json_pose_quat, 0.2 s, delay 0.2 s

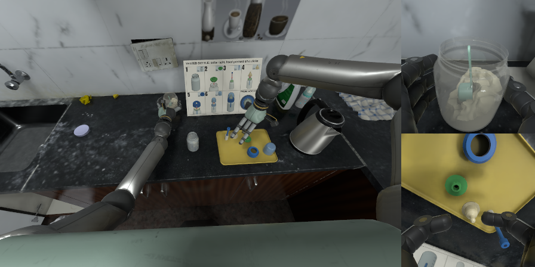R 560 -249 103, -3 8 -100, -68 73 8, 34, tips 0 -28 128, 23 100 131, 0 23 131, -23 102 129. L 801 146 71, 99 -6 -13, -6 -100 -1, 77, tips 0 51 145, 23 -44 146, 0 -44 146, -23 -44 146. Base. Head -2 54. Camera 130 -5 673, 59 -2 -81, -4 -100 0
{"right": {"position": [0.560, -0.249, 0.103], "rotation": [0.001, 0.368, -0.929, -0.043], "gripper": 0.034, "thumb": [0.000, -0.028, 0.128], "index": [0.023, 0.100, 0.131], "middle": [0.000, 0.023, 0.131], "ring": [-0.023, 0.102, 0.129]}, "left": {"position": [0.801, 0.146, 0.071], "rotation": [0.016, 0.751, -0.026, 0.660], "gripper": 0.077, "thumb": [0.000, 0.051, 0.145], "index": [0.023, -0.044, 0.146], "middle": [0.000, -0.044, 0.146], "ring": [-0.023, -0.044, 0.146]}, "base": [0.000, 0.000, 0.000], "head": [-0.040, 0.938]}

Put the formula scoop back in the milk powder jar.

{"right": {"position": [0.557, -0.266, 0.088], "rotation": [0.011, 0.401, -0.916, -0.026], "gripper": 0.029, "thumb": [0.000, -0.025, 0.129], "index": [0.023, 0.103, 0.128], "middle": [0.000, 0.021, 0.130]}, "left": {"position": [0.801, 0.147, 0.059], "rotation": [0.014, 0.752, -0.023, 0.659], "gripper": 0.062, "thumb": [0.000, 0.031, 0.143], "index": [0.023, -0.034, 0.146], "middle": [0.000, -0.035, 0.146], "ring": [-0.023, -0.033, 0.146]}}
